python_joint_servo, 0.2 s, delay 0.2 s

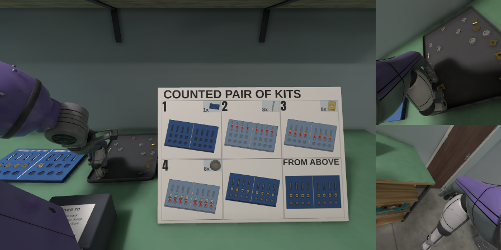R joints -52 63 134 130 106 -78 19, 333 -397 239, 17 0 -98, 98 0 17, 96, tips 15 -12 123, 21 106 124, 4 106 125, -13 107 122. L joints 63 130 -61 128 61 -42 96, 309 539 7, -3 -7 -100, -49 -87 7, 10, tips 17 -29 106, 18 -65 108, 7 -43 74, -10 -40 66. Torso joints 258. Base. Head 45 27. Camera 195 65 370, 63 63 -45, 71 -71 0
right.servo_j([-0.913, 1.092, 2.336, 2.273, 1.848, -1.370, 0.329])
right.gripper.move(0.096)
right.move_thumb(0.015, -0.012, 0.123)
right.move_index(0.021, 0.106, 0.124)
right.move_middle(0.004, 0.106, 0.125)
right.move_ring(-0.013, 0.107, 0.122)
left.servo_j([1.093, 2.268, -1.066, 2.234, 1.056, -0.731, 1.680])
left.gripper.move(0.010)
left.move_thumb(0.017, -0.029, 0.106)
left.move_index(0.018, -0.065, 0.108)
left.move_middle(0.007, -0.043, 0.074)
left.move_ring(-0.010, -0.040, 0.066)
torso.move(0.258)
base.move(0.000, 0.000, 0.000)
head.move(0.787, 0.463)

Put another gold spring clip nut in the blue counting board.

right.servo_j([-0.914, 1.093, 2.337, 2.273, 1.847, -1.370, 0.330])
left.servo_j([1.096, 2.246, -1.080, 2.235, 1.018, -0.740, 1.709])
left.gripper.move(0.007)
left.move_thumb(0.018, -0.032, 0.106)
left.move_index(0.018, -0.062, 0.108)
left.move_middle(0.006, -0.043, 0.074)
